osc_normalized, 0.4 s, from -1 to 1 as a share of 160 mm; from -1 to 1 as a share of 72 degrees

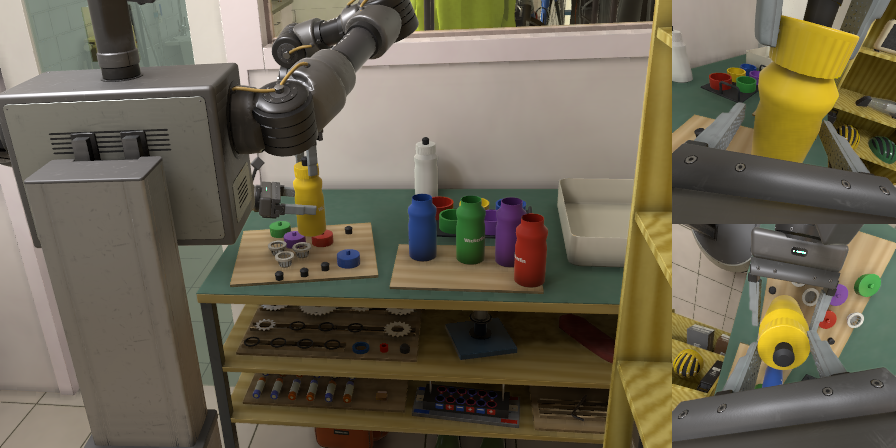R 481 -223 276, -1 -1 -100, 84 54 -1, 57. L 483 -224 186, 18 -97 -18, -98 -18 -1, 93. Base. Camera -1056 -476 830, 90 11 -41, 9 -99 -7

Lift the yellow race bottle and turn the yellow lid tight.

[0.000, 0.000, 0.000, 0.000, 0.000, 0.000, 0.14, 0.002, -0.004, 0.002, 0.000, 0.000, 0.000, -0.11, 0.000, 0.000, 0.000]
